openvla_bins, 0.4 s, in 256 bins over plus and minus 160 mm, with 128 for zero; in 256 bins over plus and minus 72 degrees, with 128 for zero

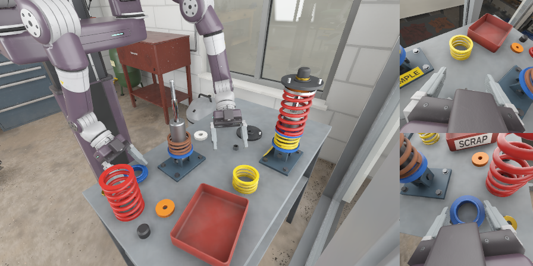R -212 125 636, 66 73 14, -43 53 -73, 80. L 102 43 664, 7 95 -29, -100 7 0, 92. Base. Camera 479, -4 -82 -57

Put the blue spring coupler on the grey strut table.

128 128 128 128 128 128 255 135 130 116 128 126 127 249 128 128 128
